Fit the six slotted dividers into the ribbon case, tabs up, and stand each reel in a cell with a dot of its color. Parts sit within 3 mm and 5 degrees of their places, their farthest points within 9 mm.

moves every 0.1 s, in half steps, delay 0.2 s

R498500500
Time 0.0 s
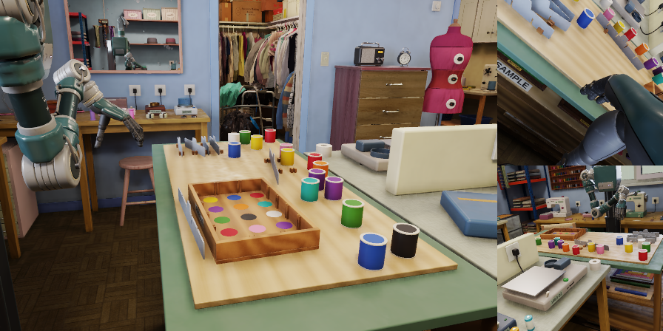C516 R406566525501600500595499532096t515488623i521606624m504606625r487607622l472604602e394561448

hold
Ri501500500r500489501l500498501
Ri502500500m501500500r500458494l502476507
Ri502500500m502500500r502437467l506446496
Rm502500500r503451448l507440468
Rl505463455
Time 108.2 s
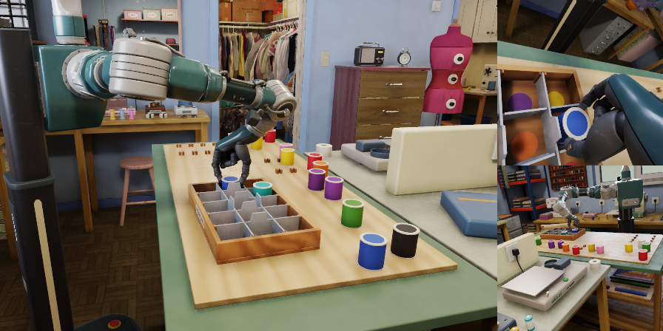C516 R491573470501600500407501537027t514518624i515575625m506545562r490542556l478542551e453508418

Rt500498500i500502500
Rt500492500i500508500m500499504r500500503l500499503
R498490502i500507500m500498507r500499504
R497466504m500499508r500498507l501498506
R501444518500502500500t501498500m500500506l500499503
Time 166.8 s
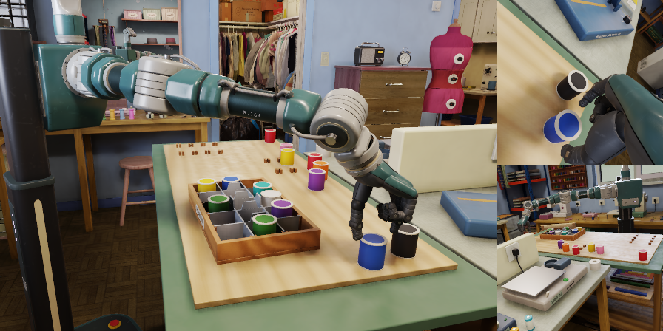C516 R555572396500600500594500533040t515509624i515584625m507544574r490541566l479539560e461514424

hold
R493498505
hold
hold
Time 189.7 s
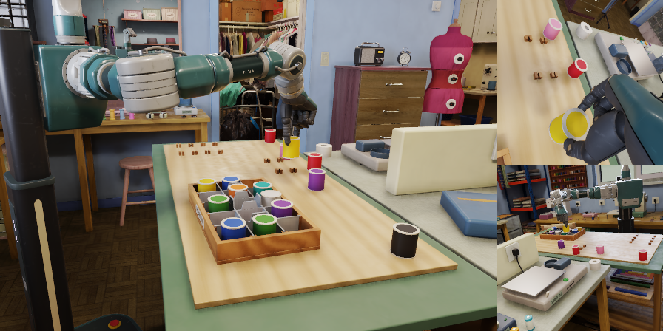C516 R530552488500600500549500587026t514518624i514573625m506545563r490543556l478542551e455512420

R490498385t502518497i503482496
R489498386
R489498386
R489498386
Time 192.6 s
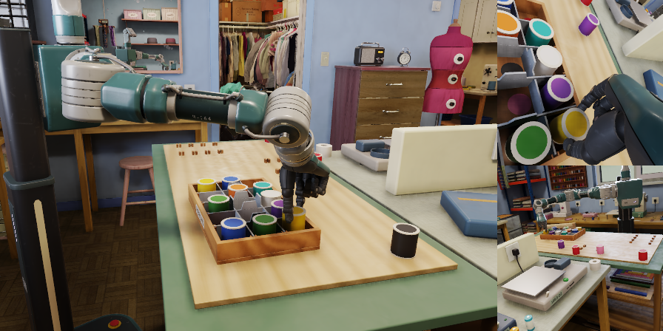C516 R523572417500600500547500588026t515518624i515573625m506545563r490543556l478542551e435515410

hold
hold
Rt500519496
hold
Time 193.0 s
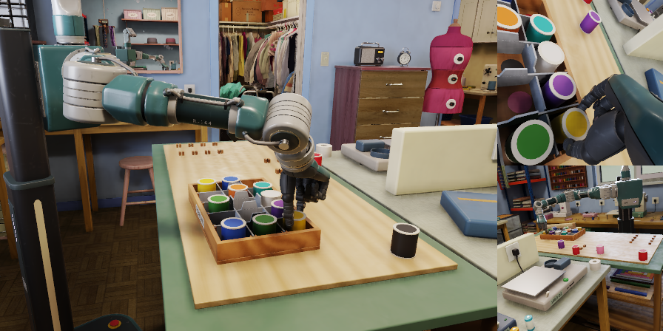C516 R523574417500600500547500588026t515518624i515573625m506545563r490543556l478542551e436516410

Rt500509499i501491499
Rt501500500i500499500
Rt501499500i500501500
R498498502t501498500i500501500
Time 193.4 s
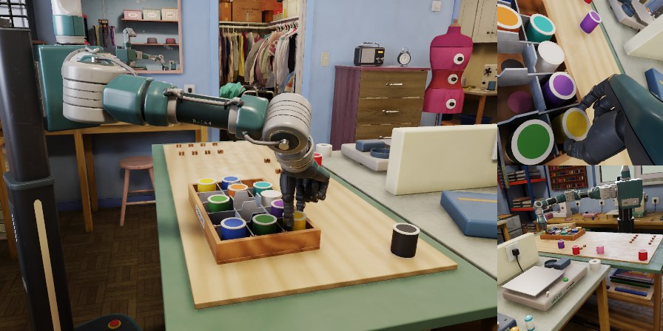C516 R523574417500600500547500588027t514518624i515573626m506545563r490543556l478542551e436516410

Rt500498500i500502500
Rt500497500i500502500
R497498504t500493500i500509500m500499504r500499504l501498502
Rt500494500m500498507l501497503
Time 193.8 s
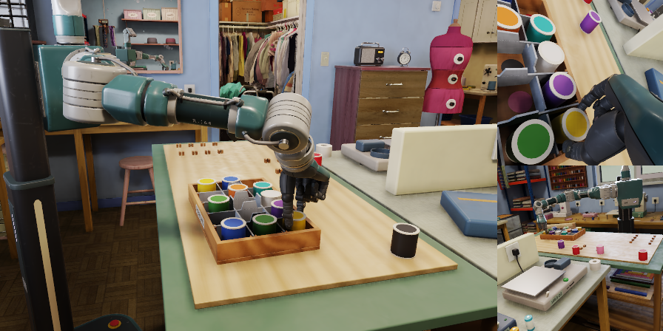C516 R523574417500600500547500588031t515515624i515576626m506545563r490543556l478542551e436516410

Rt500497500m500498507r501497504l500498505
R498496502m500500506r500499505
R499478504m500500505r500499505l500500503
R501452508r500500504
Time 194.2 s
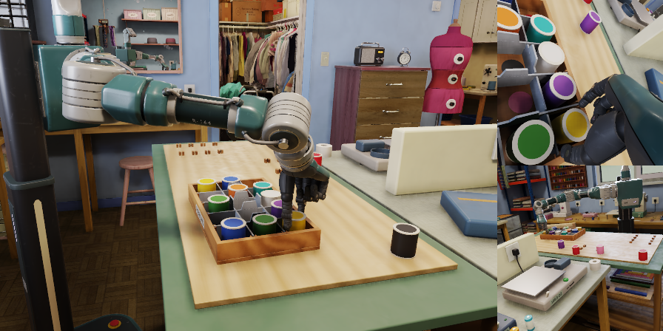C516 R523574417500600500547500588039t515509624i515584626m506543570r490540561l478539555e436516410

R508440536l501500502
R514442569500502502500r500500501
R522458595r500500501l501500502
R525474604
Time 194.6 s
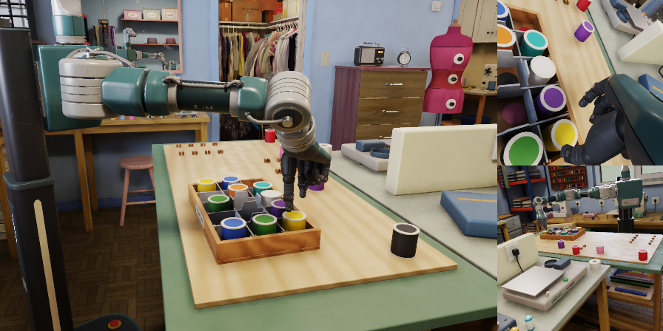C516 R524564421500600500547500588039t515509624i515584626m506543574r490540565l479539558e435514410

R526490608l500500501
R526496608500502498500
R526498610
R526500608
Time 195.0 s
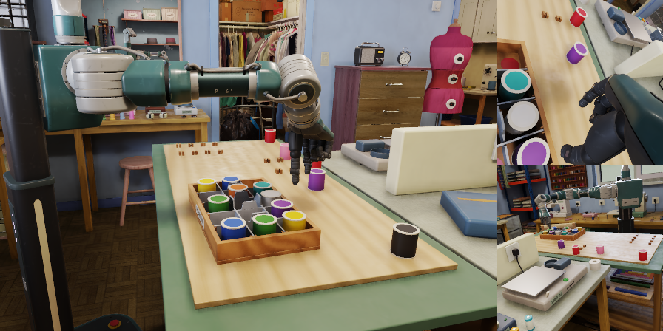C516 R530560443499600499548501588039t515509624i515584626m506543574r490540566l479539559e440512412

R526500608
R524500608500502500500
R524498608
R524498608
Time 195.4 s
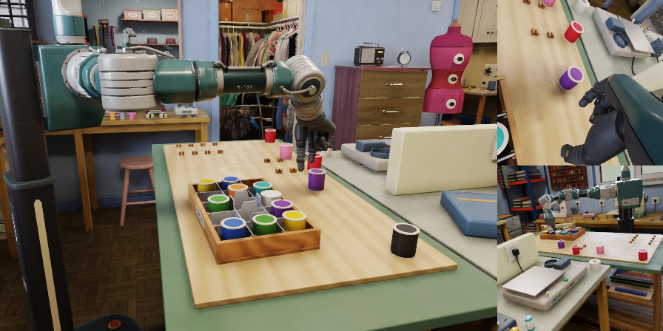C516 R536560465500600500548500587039t515509624i515584626m506543574r490540566l479539560e449512416

R524498608
R524500608
R524500606500502500500
R524498606
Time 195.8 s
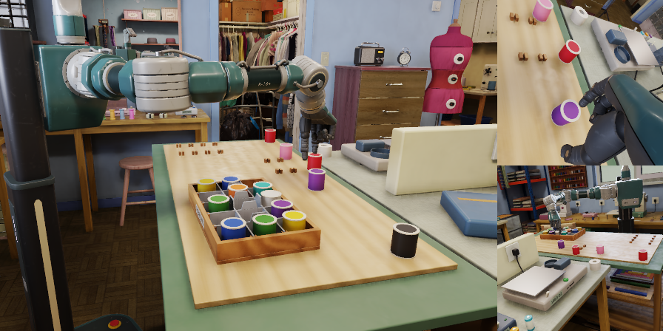C516 R542559487500600499549501587039t515509624i515584626m506543574r490540566l479539560e460513423

R524498606500502498500
R524498608
R524500608e555502570
R524502606500502498500
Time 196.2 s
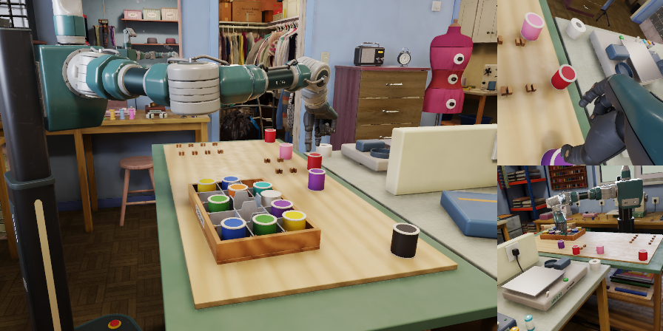C516 R548560509500600499550501586039t515509624i515584626m506543574r490540566l479539560e473516435

R522506595
R516512584
R512516559
R506518536
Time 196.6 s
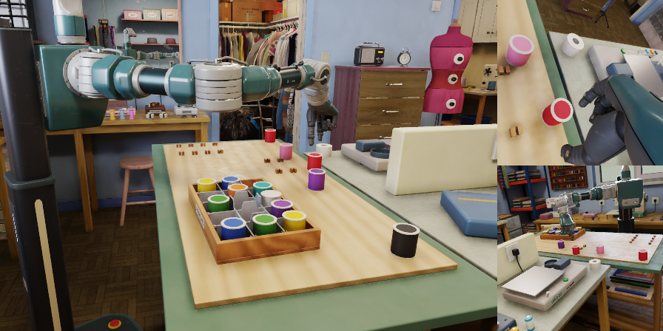C516 R554561531500600499551501586039t515509624i515584626m506543574r490540566l479539560e483516451

R500514514
hold
hold
hold
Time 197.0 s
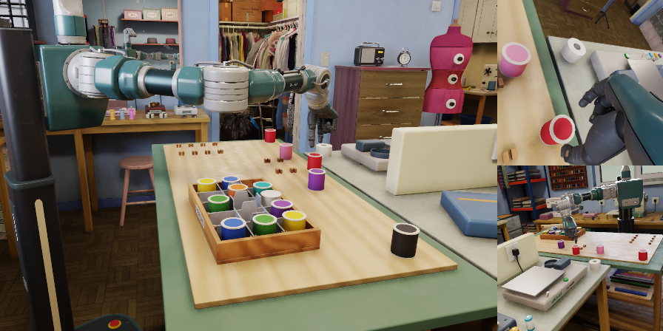C516 R555564537500600500551500586039t515509624i515584626m506543574r490540566l479539560e487518458

hold
hold
hold
R496496497
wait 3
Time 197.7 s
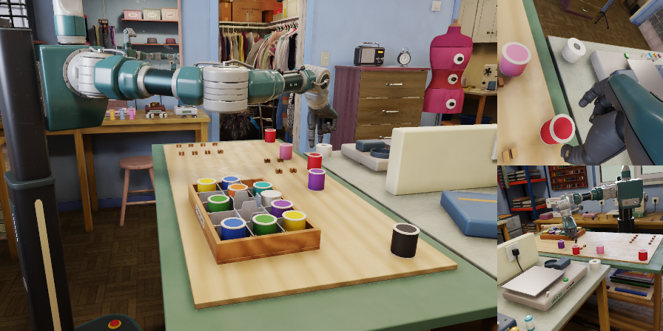C516 R555564537500600500551500586039t515509624i515584626m506543574r490540566l479539560e487518458

R496522499
R496544499
R496548499
R498536502
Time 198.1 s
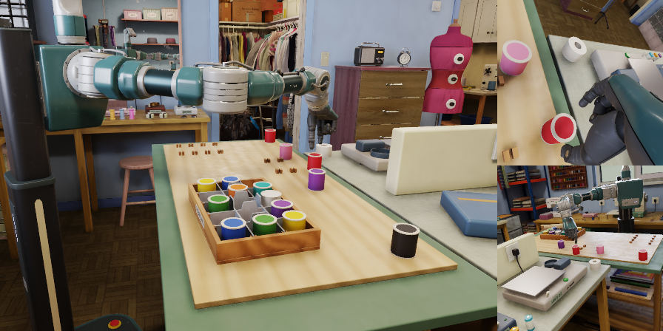C516 R555567537500600500551500586039t515509624i515584626m506543574r490540566l479539560e487518458

R496524501
R496512499
R496504499
hold
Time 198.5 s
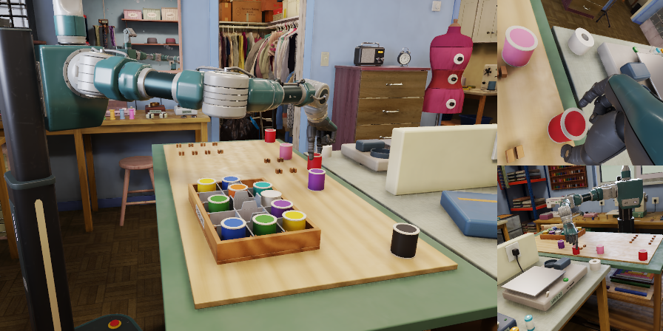C516 R555574537500600500551500586039t515509624i515584626m506543574r490540566l479539560e487521458

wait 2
Rt500505500i500495500
R496500501t500511500i500490500
Rt500511500i500489500
Rt500503500i500497500
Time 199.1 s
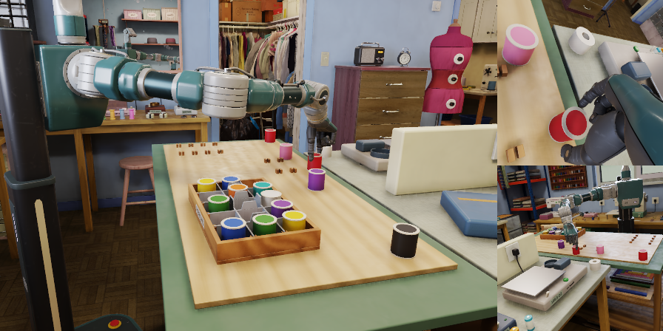C516 R555575537500600500551500586038t515510624i515583626m506543574r490540566l479539560e487521458

Rt501509498i501491498m500500498r500500498l500501498
Rt502516497i502484497m500500497r500500497l501500497
R496498499t502519496i502481496m500500497r500500497l501500497
R496494499t501520496i502480495m500500497r500500497l501501497
R496470499t501521495i502480495m500500497r500500497l501500498
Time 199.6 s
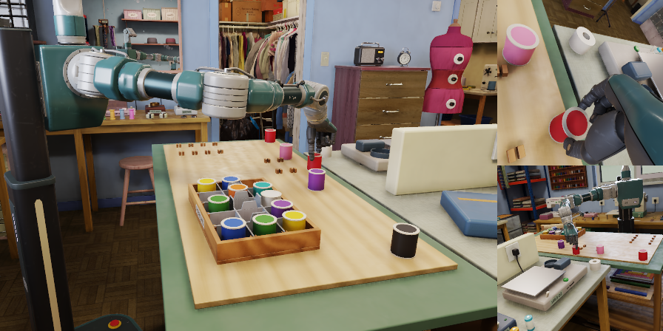C516 R555575537500600500551500586025t515519624i515574625m506543572r490540564l479539558e487521458

R496442499m500500497r500500497l500500498
R490416488m500500497r500500497l500500498
R480406472e490472474
R465420443m500500497r500501497l500501498e477472447
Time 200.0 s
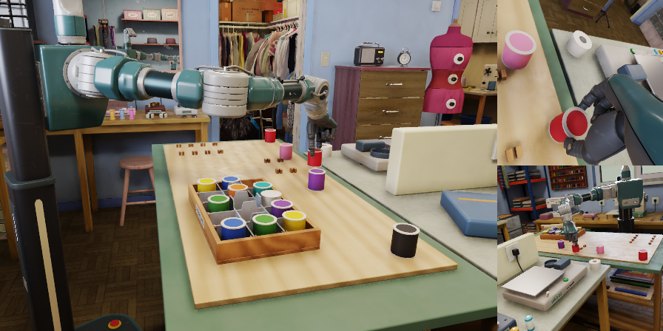C516 R555570537500600500551500586024t515519624i515574625m507543568r490540561l479539555e486520457

R453446421
R445470405500498502500
R444484403m500501498r499501499l500501499
R444494403
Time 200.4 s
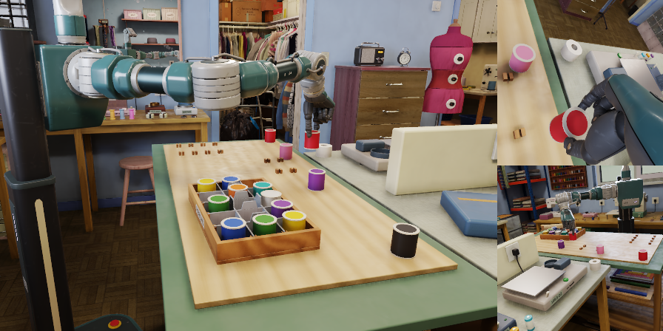C516 R549554526501600500551500586024t515519624i515574625m507543565r490541557l479540552e481515447

R442498403500498500500
R442498403t501520496m500501499r500502499
R442498403
R442500403e421498440
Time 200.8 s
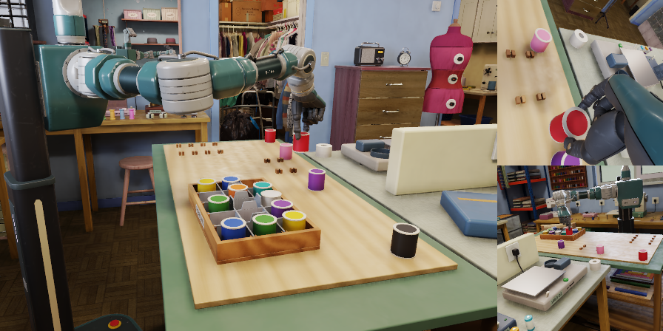C516 R537552506501600500550500587025t515519624i515574625m507544563r490541557l478541551e467514429

R442498401500498502500e418502447
R442498403e415502453
R442498403e414500459
R442498403e415506465
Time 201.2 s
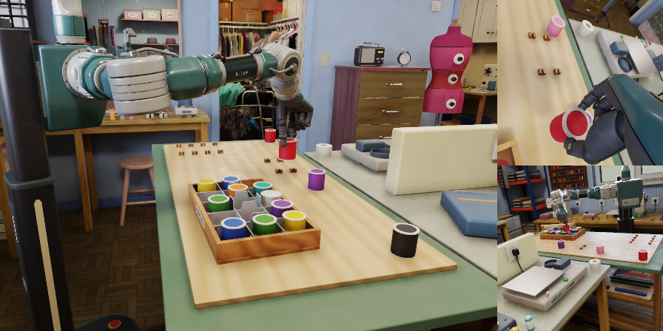C516 R526552485501600500549500587025t515519624i515574625m506545562r490543556l478541551e450513416

R444498401500498500500e416508471
R444498403
R444498403
R444498403500498502500
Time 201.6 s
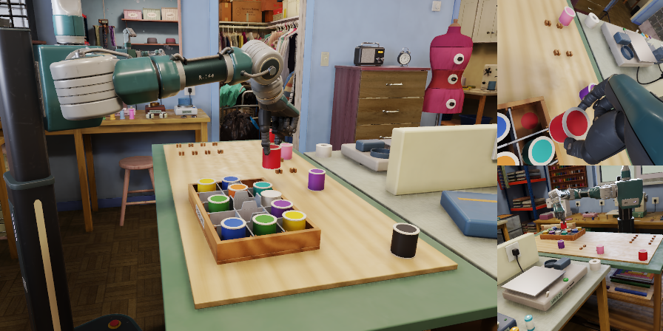C516 R514552465501600500549500587025t515519624i515574625m506545562r490543556l478541551e431514409

R446500403
R446502403
R445504405
R450508414
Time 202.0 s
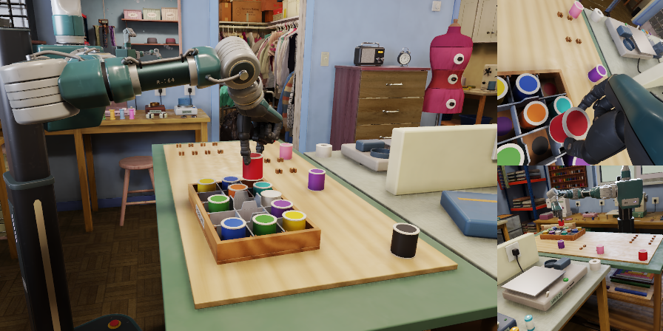C516 R502552444501600500548500588025t515519624i515574625m506545562r490543556l478541551e415515406

R458514428500498500500
R472518452
R486520475
R495514493
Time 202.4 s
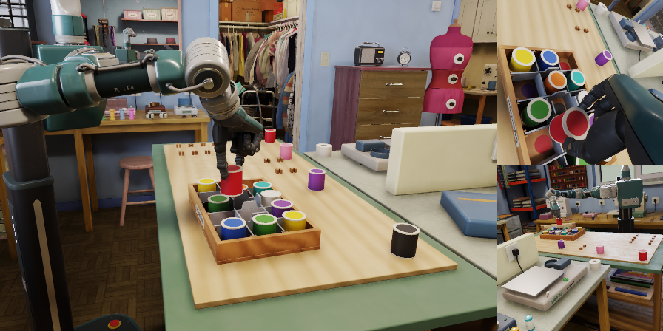C516 R491554425501600500547499588025t515519624i515574625m506545562r490543556l478541551e403517406

R498506500498500502500
hold
hold
R501498504
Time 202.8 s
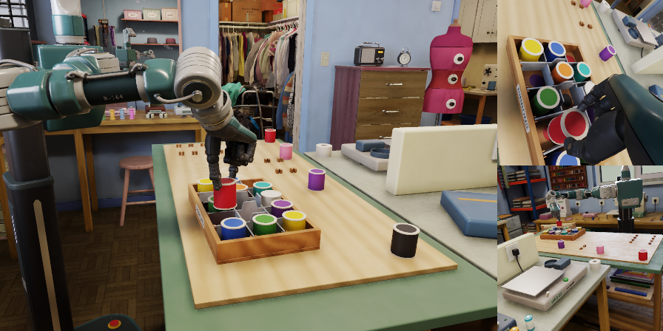C516 R489557422500600500547500588025t515519624i515574625m506545562r490543556l478541551e401518406

hold
R503498505
R503500507
hold
hold
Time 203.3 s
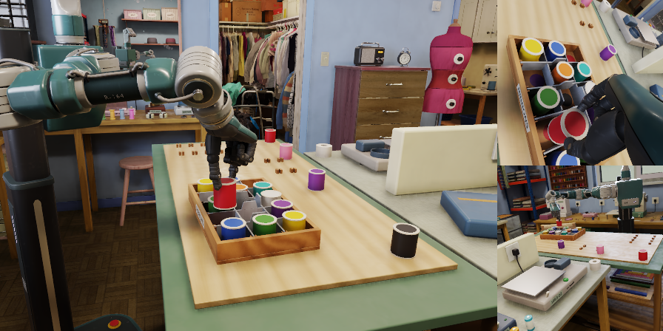C516 R490557422500600500547500588025t515519624i515574625m506545562r490543556l478541551e401518406

R501502504
R501522504500500498500
R501544506
R499558504
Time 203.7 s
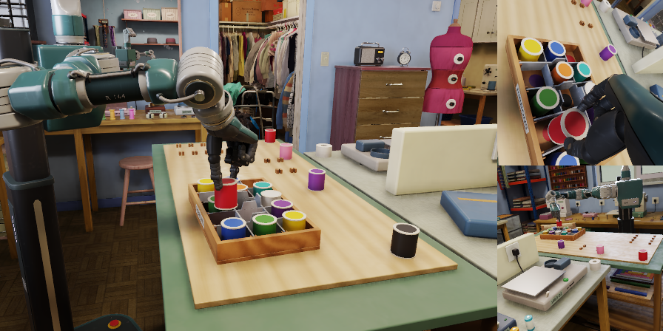C516 R490558422500600500547500588025t515519624i515574625m506545562r490543556l478541551e402518406

R501560504e502530502
R502548502
R499532504
R499518504
